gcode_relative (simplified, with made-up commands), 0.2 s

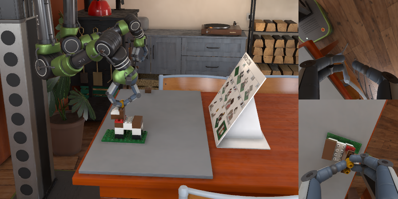R 401 -386 140, -11 -5 -99, -91 -38 12, 5, tips 0 -11 128, 12 11 130, -12 12 130. L 388 398 119, 0 -1 -100, 51 86 0, 16, tips 0 17 129, 12 -16 131, -12 -16 131. Base. Camera 602 -1667 610, -8 94 -33, 100 8 0

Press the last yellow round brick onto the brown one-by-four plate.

T1 G91 G1 X1.5 Y-1.0 Z5.6 A-0.2 B-0.2 C0.0 S0.0
T2 G91 G1 X0.0 Y0.0 Z0.0 A0.0 B0.0 C0.0 S15.9
